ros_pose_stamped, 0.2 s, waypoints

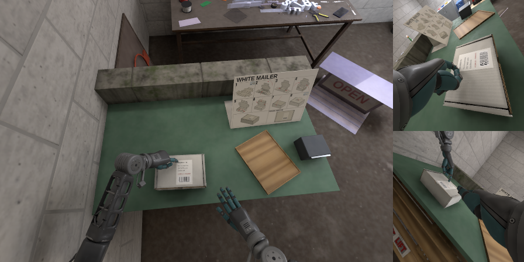R 177 -141 972, 26 12 -96, 88 38 29, 29, tips 55 104 75, 26 141 100, 5 153 102, -18 147 96. L 404 134 950, -3 5 -100, -45 89 6, 0, tips 33 -78 95, 29 -109 122, 5 -40 64, -10 -38 59. Base. Head -5 66. Camera 219 -5 1741, 41 -4 -91, -9 -100 0
right_pose: {position: {x: 0.1767, y: -0.1412, z: 0.9719}, orientation: {x: 0.544, y: 0.826, z: 0.124, w: 0.078}}
right_gripper: {position: 0.0287}
right_thumb: {thumb_x: 0.0554, thumb_y: 0.1036, thumb_z: 0.0745}
right_index: {index_x: 0.0262, index_y: 0.1414, index_z: 0.0997}
right_middle: {middle_x: 0.0047, middle_y: 0.1533, middle_z: 0.1020}
right_ring: {ring_x: -0.0175, ring_y: 0.1467, ring_z: 0.0957}
left_pose: {position: {x: 0.4045, y: 0.1341, z: 0.9496}, orientation: {x: 0.234, y: -0.972, z: -0.028, w: 0.009}}
left_gripper: {position: 0.0000}
left_thumb: {thumb_x: 0.0329, thumb_y: -0.0777, thumb_z: 0.0947}
left_index: {index_x: 0.0287, index_y: -0.1094, index_z: 0.1217}
left_middle: {middle_x: 0.0053, middle_y: -0.0397, middle_z: 0.0643}
left_ring: {ring_x: -0.0099, ring_y: -0.0378, ring_z: 0.0588}
base: {forward: 0.0000, left: 0.0000, turn_left: 0.000}
head: {pan: -0.088, tilt: 1.151}

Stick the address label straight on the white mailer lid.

right_pose: {position: {x: 0.1769, y: -0.1414, z: 0.9721}, orientation: {x: 0.544, y: 0.826, z: 0.124, w: 0.078}}
right_thumb: {thumb_x: 0.0554, thumb_y: 0.1036, thumb_z: 0.0744}
right_index: {index_x: 0.0265, index_y: 0.1441, index_z: 0.0957}
right_middle: {middle_x: 0.0041, middle_y: 0.1531, middle_z: 0.1026}
right_ring: {ring_x: -0.0175, ring_y: 0.1470, ring_z: 0.0956}
left_pose: {position: {x: 0.4046, y: 0.1487, z: 0.9706}, orientation: {x: 0.238, y: -0.970, z: -0.046, w: 0.007}}
left_thumb: {thumb_x: 0.0327, thumb_y: -0.0783, thumb_z: 0.0942}
left_index: {index_x: 0.0259, index_y: -0.1067, index_z: 0.1220}
left_middle: {middle_x: 0.0053, middle_y: -0.0398, middle_z: 0.0642}
left_ring: {ring_x: -0.0100, ring_y: -0.0378, ring_z: 0.0591}
base: {forward: 0.0000, left: -0.0001, turn_left: -0.001}
